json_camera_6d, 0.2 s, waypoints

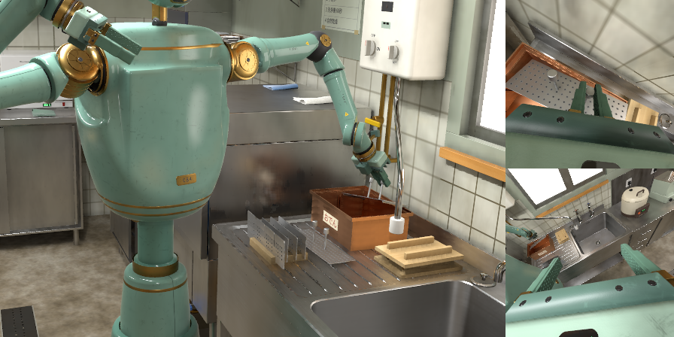R -236 -226 1309, 84 50 21, 5 31 -95, 110. L 415 43 2132, 52 71 48, 59 10 -80, 15. Base. Camera 1656, 4 -96 -26
{"right": {"position": [-0.236, -0.226, 1.309], "rotation": [0.542, -0.807, -0.234, 0.047, 0.308, -0.950], "gripper": 0.110}, "left": {"position": [0.415, 0.043, 2.132], "rotation": [0.614, -0.699, 0.367, 0.594, 0.104, -0.798], "gripper": 0.015}, "base": [0.000, 0.000, 0.000]}

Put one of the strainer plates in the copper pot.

{"right": {"position": [-0.237, -0.226, 1.309], "rotation": [0.540, -0.808, -0.236, 0.046, 0.309, -0.950], "gripper": 0.110}, "left": {"position": [0.409, 0.070, 2.145], "rotation": [0.603, -0.722, 0.339, 0.595, 0.124, -0.794], "gripper": 0.001}, "base": [0.000, 0.001, 0.000]}
